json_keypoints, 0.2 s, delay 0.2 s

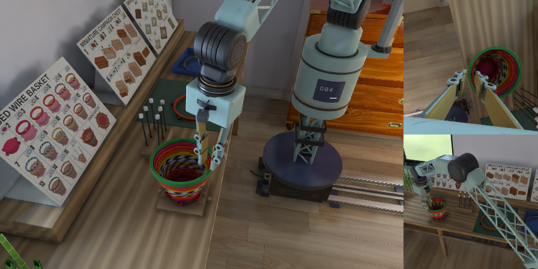R 895 -447 225, 1 -5 -100, -34 -94 5, 27. Base. Camera 1506 -342 859, -74 -15 -66, -20 98 0
{"arm": {"points": [893.2, -440.7, 345.3, 902.6, -424.8, 224.4, 886.5, -469.2, 226.6]}, "base": [0.0, 0.0, 0.000]}

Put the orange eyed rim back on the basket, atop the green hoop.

{"arm": {"points": [817.2, -474.6, 350.4, 826.0, -457.9, 229.6, 808.9, -502.0, 231.5]}, "base": [0.1, 0.0, 0.000]}
